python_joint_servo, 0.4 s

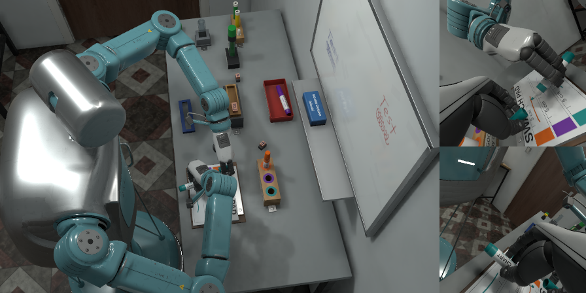R joints 65 23 -76 108 85 -63 -29, 338 40 63, -16 6 -98, -25 96 10, 13, tips 15 31 124, 21 60 126, 5 60 125. L joints 83 49 -95 114 84 -36 -19, 435 79 65, 2 -12 -99, -19 98 -12, 12, tips 15 -32 124, 21 -59 125, 4 -59 125. Torso joints 227. Base. Camera 375 -581 1326, 4 51 -86, 99 -12 -3
right.servo_j([1.141, 0.407, -1.322, 1.879, 1.484, -1.108, -0.503])
right.gripper.move(0.013)
right.move_thumb(0.015, 0.031, 0.124)
right.move_index(0.021, 0.060, 0.126)
right.move_middle(0.005, 0.060, 0.125)
left.servo_j([1.445, 0.849, -1.652, 1.992, 1.473, -0.623, -0.336])
left.gripper.move(0.012)
left.move_thumb(0.015, -0.032, 0.124)
left.move_index(0.021, -0.059, 0.125)
left.move_middle(0.004, -0.059, 0.125)
torso.move(0.227)
base.move(0.000, 0.000, 0.000)

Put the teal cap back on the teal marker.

right.servo_j([1.174, 0.395, -1.355, 1.924, 1.372, -1.119, -0.474])
right.gripper.move(0.000)
right.move_thumb(0.017, 0.049, 0.119)
right.move_index(0.020, 0.048, 0.122)
right.move_middle(0.005, 0.054, 0.123)
left.servo_j([1.479, 0.736, -1.665, 1.962, 1.372, -0.713, -0.178])
left.gripper.move(0.000)
left.move_thumb(0.016, -0.050, 0.119)
left.move_index(0.021, -0.048, 0.121)
left.move_middle(0.004, -0.053, 0.123)
